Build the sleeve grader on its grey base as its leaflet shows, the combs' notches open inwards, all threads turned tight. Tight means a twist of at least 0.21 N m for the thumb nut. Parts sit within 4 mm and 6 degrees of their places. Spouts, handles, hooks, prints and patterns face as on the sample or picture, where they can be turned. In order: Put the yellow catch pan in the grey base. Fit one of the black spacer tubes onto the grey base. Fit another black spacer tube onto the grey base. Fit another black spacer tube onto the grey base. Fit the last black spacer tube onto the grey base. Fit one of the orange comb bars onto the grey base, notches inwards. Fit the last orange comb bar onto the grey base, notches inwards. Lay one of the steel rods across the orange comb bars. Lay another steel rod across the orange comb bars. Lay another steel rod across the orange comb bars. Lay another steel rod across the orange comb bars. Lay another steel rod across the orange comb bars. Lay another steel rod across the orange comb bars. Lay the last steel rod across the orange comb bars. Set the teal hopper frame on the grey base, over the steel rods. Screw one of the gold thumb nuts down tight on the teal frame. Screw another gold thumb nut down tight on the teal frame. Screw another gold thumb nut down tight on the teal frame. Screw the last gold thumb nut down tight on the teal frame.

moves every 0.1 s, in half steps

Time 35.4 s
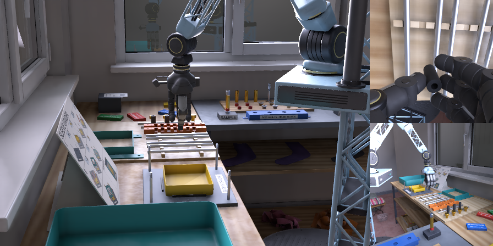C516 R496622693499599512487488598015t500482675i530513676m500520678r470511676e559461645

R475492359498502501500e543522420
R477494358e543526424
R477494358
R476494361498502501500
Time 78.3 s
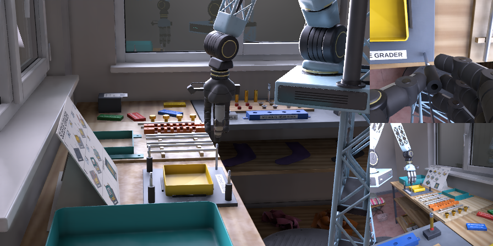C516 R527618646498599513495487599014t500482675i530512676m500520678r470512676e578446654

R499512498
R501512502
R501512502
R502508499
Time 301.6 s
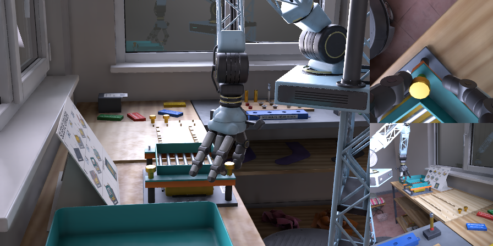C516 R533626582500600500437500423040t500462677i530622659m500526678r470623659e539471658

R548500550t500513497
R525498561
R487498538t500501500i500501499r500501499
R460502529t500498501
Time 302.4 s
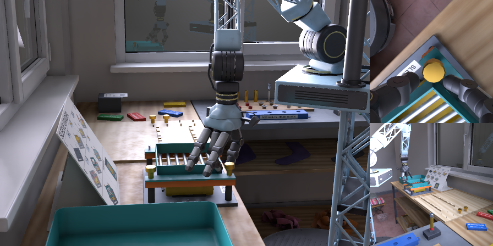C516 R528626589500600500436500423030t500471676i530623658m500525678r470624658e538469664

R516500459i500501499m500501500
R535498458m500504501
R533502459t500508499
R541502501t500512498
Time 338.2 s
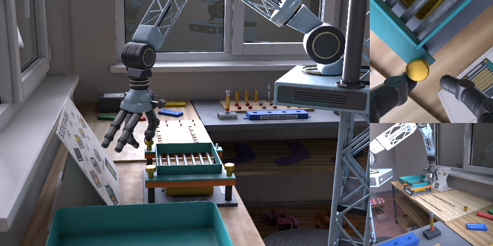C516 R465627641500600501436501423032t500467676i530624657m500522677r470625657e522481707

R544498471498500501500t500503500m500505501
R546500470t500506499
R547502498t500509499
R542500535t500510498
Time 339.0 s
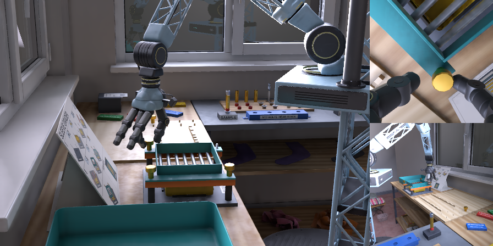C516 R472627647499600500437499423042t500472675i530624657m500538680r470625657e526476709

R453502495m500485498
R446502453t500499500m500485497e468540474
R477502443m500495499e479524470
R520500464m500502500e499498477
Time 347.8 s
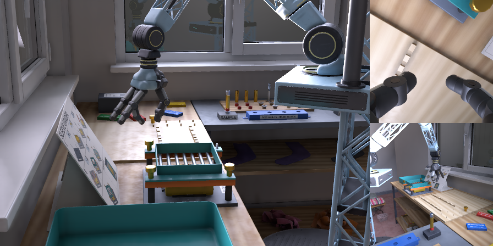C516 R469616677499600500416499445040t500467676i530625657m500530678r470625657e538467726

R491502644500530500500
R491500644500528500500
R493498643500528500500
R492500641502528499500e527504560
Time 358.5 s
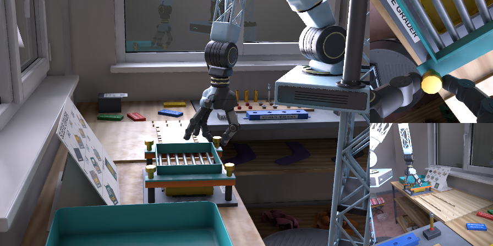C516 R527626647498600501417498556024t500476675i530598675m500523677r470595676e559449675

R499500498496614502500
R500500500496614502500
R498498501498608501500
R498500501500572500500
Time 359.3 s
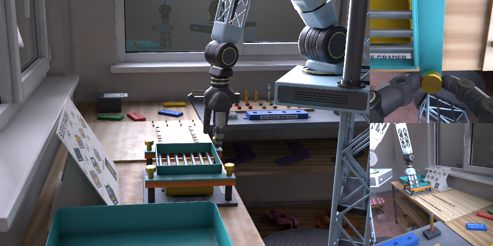C516 R528626647498600501494499600024t500475675i530598675m500522677r470595676e565449666

R498498501499500498500t500506499m500491497
R497498499498492494500t500499500m500499500e483502526
R496498500498454496500m500501500
R496498502499410498500
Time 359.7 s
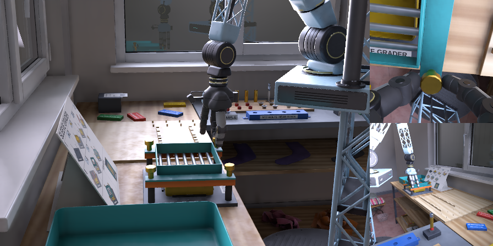C516 R527626647500600500475500597027t500473676i530598675m500524678r470595676e562449669

R500498500500386500500t500499500m500500499
R501500497499390498500m500501500
R503500480499428498500t500498500
R507500463m500501500
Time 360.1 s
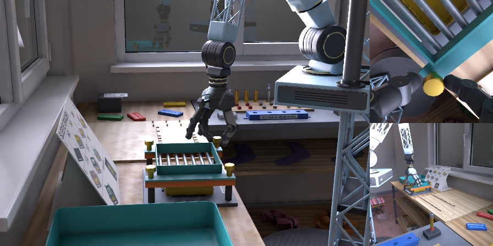C516 R527626645500600500423500564033t500473676i530598675m500528679r470595676e559449675

R516498476
R527500508m500495498
R536500531m500491498
R536502535m500486497
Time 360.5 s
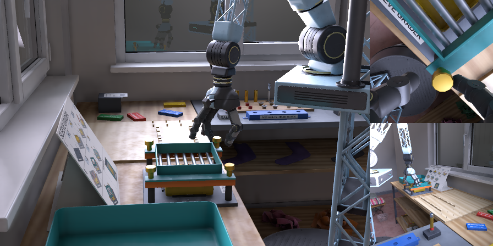C516 R532626646500600500423500563042t500472676i530598675m500537679r470595676e561448674

R496502545m500483496e491498536
R455502553m500483496e472506554
R445500529i500503498m500492498r500504498e472510537
R467500488i500515491m500502501r500515492
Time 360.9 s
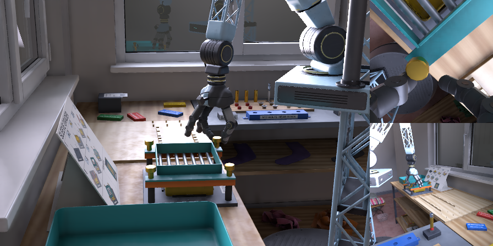C516 R526626653501600500422501563030t500466677i530599675m500520676r470597675e558449682

R469500456m500506502
R465502452499502503500t500508498r500512493
R496502454t500511498r500505497
R535500460t500512497
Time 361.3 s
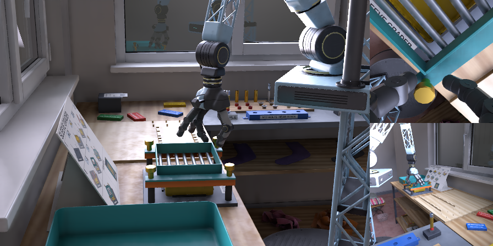C516 R524626644501600500423501563032t500470676i530612667m500526677r470611667e556451678

R551498482t500507498i500502499r500502499
R539498512t500501500i500507495m500501500r500507495
R539502532t500497501m500495499
R538502534m500489498
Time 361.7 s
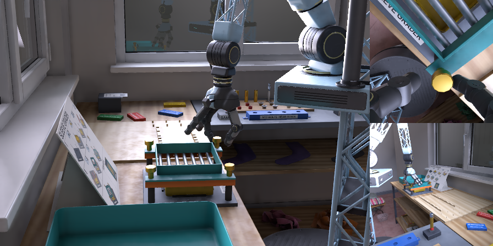C516 R532626646500600500423500563041t500473675i530618663m500537679r470617663e560449675

R497502546m500486498
R453502556m500485497
R445500529i500501499m500494499r500502499
R466500486i500503497m500501500r500504497
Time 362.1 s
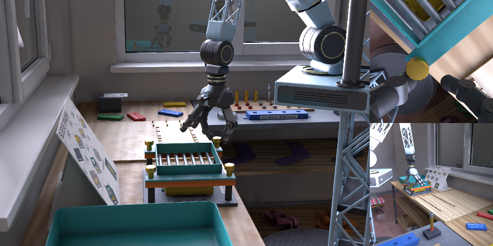C516 R526626653501600500423501563033t500466677i530619662m500523677r470620661e558449681

R469500456m500504501
R465502452t500507499
R497502456t500511498
R537500459t500512498e516496465
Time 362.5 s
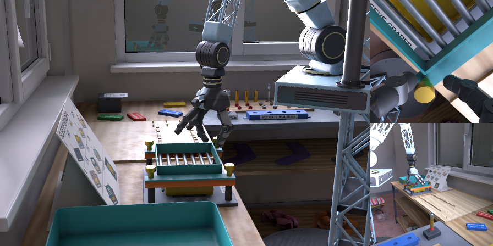C516 R524626644501600500423501564033t500470676i530622659m500526678r470622659e556451677

R551498482t500507498r500500499e521490478
R539498512t500501500i500502499r500501499e518490497
R538502530t500498500m500494499r500502498e516490507
R535502533t500497501m500489498e511492511
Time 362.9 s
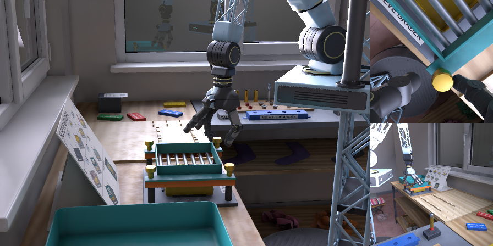C516 R532626646500600500423500564041t500473675i530624658m500537680r470623658e560449675

R497502546m500486498e490498530
R453502556m500485497e474506547
R445502529m500494499e473510535
R466500486i500500499m500501500r500501499
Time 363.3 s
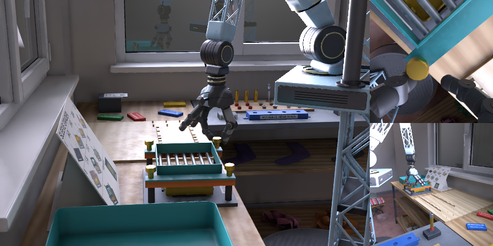C516 R526626653501600500423501563034t500466677i530624658m500523677r470624658e557449682

R469500456m500504501
R465502452t500507499i500501499
R496502454t500511498
R537500459t500511497
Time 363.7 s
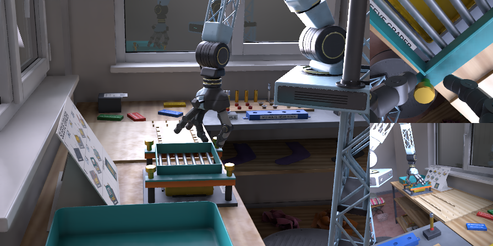C516 R523626645501600500423501564036t500468677i530625657m500527678r470624657e556451678

R551498482t500506498
R539498512t500501500
R539500532t500498501m500494499
R535502533m500489498
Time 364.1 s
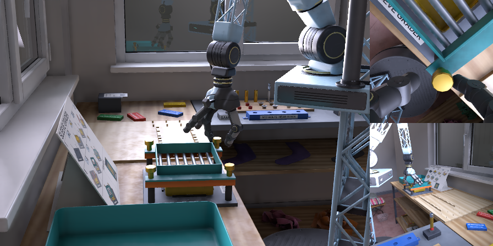C516 R532626646500600500423500564042t500472676i530624657m500537680r470624657e560449675

R496502545m500486497
R452502556t500499500m500485497
R445500529m500493498
R466500486m500501500
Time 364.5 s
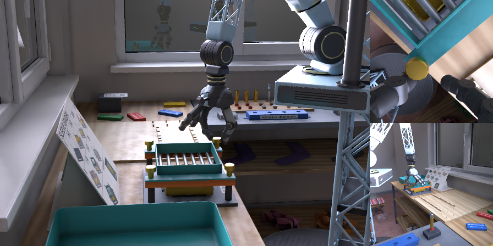C516 R526626653501600500423501563034t500466677i530624657m500523677r470624657e557449681

R469500456t500504499m500504501e485512484
R467502451t500508498e488512481
R497502456t500511498e501506471
R537500459t500512498e519496462
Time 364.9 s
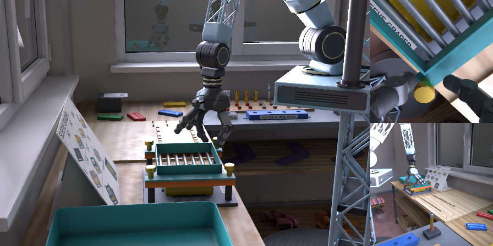C516 R524627644501600500423501564033t500470676i530624657m500527678r470624657e556451678

R551498482t500506499e524490473
R539498512t500501500e519488494
R538502530t500498500e515490505
R535502533m500489498e511492511
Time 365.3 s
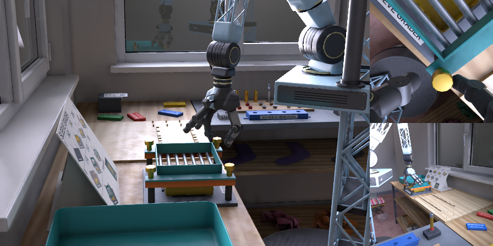C516 R532626646500600500423500564041t500473675i530624657m500537680r470624657e560449675

R496502545m500486498e493498531
R452502556m500485497e475506549
R445500529m500494499e472510533
R466500486m500501500e482510503
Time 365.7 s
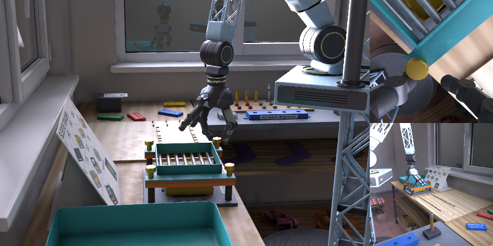C516 R526627654501600500423501563033t500467676i530624657m500523677r470624657e557449682

R469500456m500504501
R464502454t500508499
R487502468t500511498
R518500480t500512498
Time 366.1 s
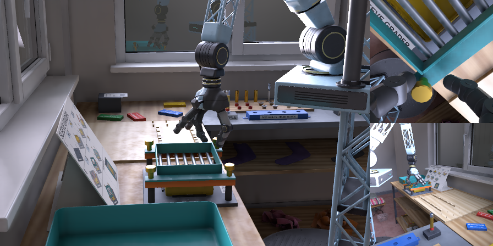C516 R522627646501600500423501563037t500466677i530624657m500527678r470624657e555451678

R525498488t500510498
Rt500504499
Rt500499500
Rt500497501
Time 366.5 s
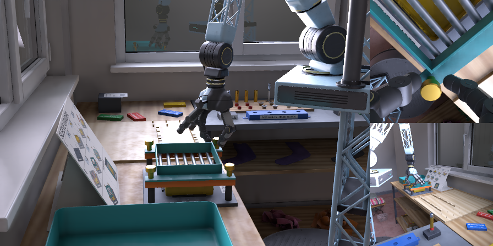C516 R525626644500600500423500564030t500473675i530624657m500527678r470624657e557450676

Rt500496501
hold
R504500498
R512502487
R520502479
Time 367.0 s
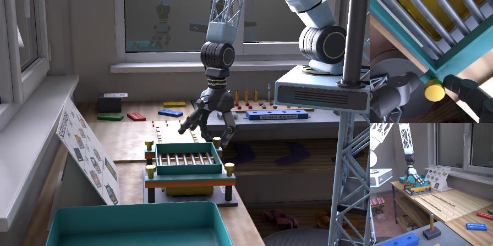C516 R527627643500600500423500564034t500471676i530624657m500528678r470624657e557450676

R526502494
R530500516
R538502530502500499500m500492498
R535502533m500487498
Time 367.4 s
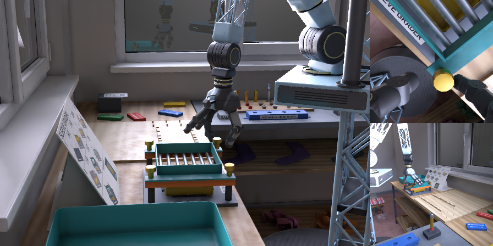C516 R531627645500600500423500563044t500471676i530624657m500538680r470624657e560449674

R496502545m500484497
R453500556m500484497
R445500529m500492498
R464500486m500501500
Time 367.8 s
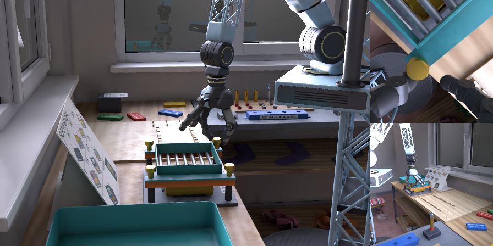C516 R527627654501600500423500563031t500468676i530624657m500522677r470624657e557449680

R469500456t500503499m500505501e487512488
R467502451t500507499
R496502454t500510498
R537500459t500511498
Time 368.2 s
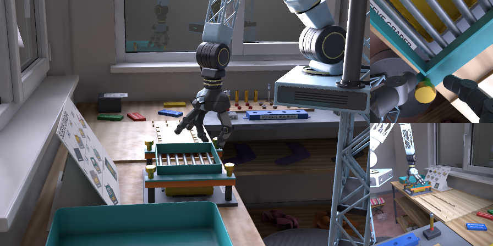C516 R524627644501600501423500563034t500470676i530624657m500527678r470624657e555451677

R549500482t500506499
R539500512t500501500
R538502530t500498500m500494499
R537502533m500489498
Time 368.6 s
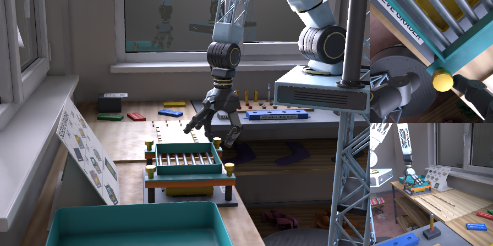C516 R532627646500600501423499564042t500472676i530624657m500537680r470624657e560449674

R496502545m500485498
R453502556m500485497
R445500529m500494499
R466500486m500501500
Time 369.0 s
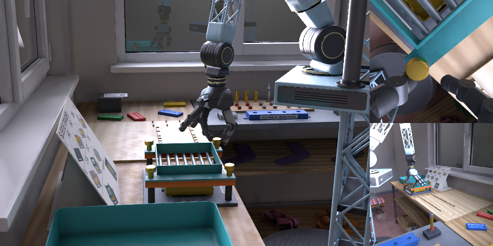C516 R526627653501600500423501563033t500467676i530624657m500523677r470624657e557450680

R469498456t500503500m500504501
R467500451t500507499
R497502456t500510499
R537502459t500511498
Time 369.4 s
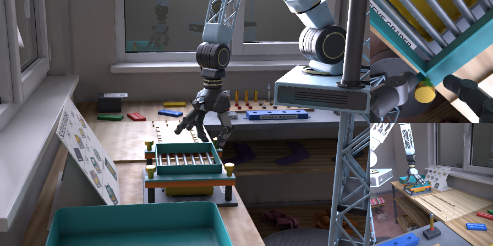C516 R524627644501600501423500564034t500470676i530624657m500526678r470624657e556451676

R551500482t500506499
R539498512t500501500e517488500
R539500532t500498500m500493499e511490511
R538502534m500488498e510490513
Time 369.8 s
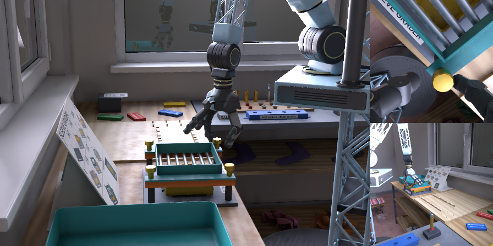C516 R532627646500600501423500563042t500472676i530624657m500537680r470624657e559449674

R496500545m500485497e493498531
R451500554m500485496
R443500530m500493498
R467502488m500501500
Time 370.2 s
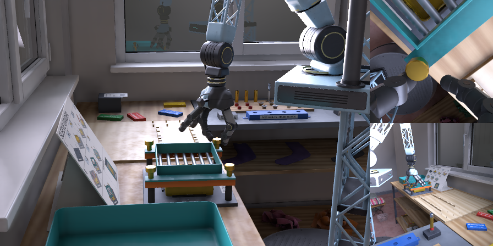C516 R526627653501600501423501563032t500467676i530624657m500522677r470624657e557450681

R472500457m500504501
R466500449t500505499
R493500451t500509499m500503501
R535500458t500511498
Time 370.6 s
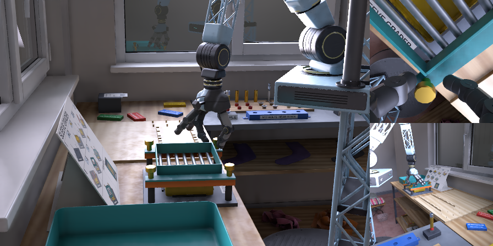C516 R524627644501600501423500563034t500469676i530624657m500526678r470624657e555452677

R549498482t500506499
R541500511t500501500
R538502530t500499500m500493499
R538502534t500498500m500488498
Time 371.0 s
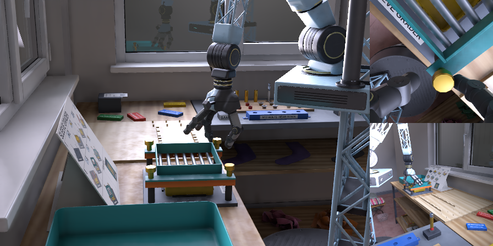C516 R532627646500600500423500563042t500472676i530624657m500538680r470624657e559450674

R496500545m500485497
R453500556m500485496
R445500529m500493498
R466500486m500501500e482510509
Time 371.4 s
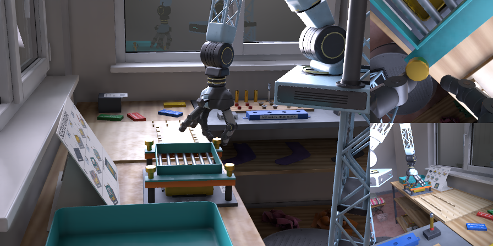C516 R527628654501600500423500563031t500468676i530624657m500523677r470624657e557450680

R470498458m500504502e487510490
R463500452t500504500
R489500472t500509499
R526500496499496503500t500512498m500501500
